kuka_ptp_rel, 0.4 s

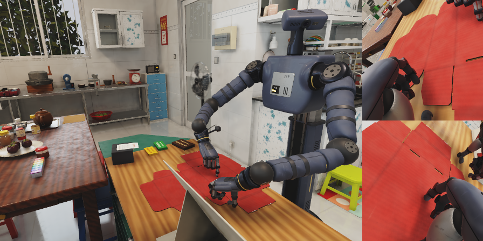R joints 47 26 -65 82 78 -59 -47, 507 -29 756, 1 0 -100, 5 100 0, 53, tips 14 1 124, 14 95 125, 6 44 74, -10 40 66, -22 39 60. L joints 36 31 -36 67 84 -56 -60, 609 185 755, 10 -18 -98, -47 86 -20, 30, tips 16 -16 107, 16 -78 108, 6 -44 74, -10 -40 66, -22 -39 60. Torso joints 680. Base. Camera 1054 768 1299, -42 -86 -29, -89 45 -3

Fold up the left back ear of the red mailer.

R: PTP_REL {A1 -0.13, A2 0.19, A3 0.03, A4 0.12, A5 0.04, A6 0.07, A7 -0.11}
R: GRIP(53.0)
R: SET_index({index_x 1.2, index_y -1.9, index_z 0.5})
L: PTP_REL {A1 0.04, A2 -0.40, A3 -0.05, A4 -0.61, A5 -0.05, A6 0.19, A7 -0.40}
L: GRIP(29.2)
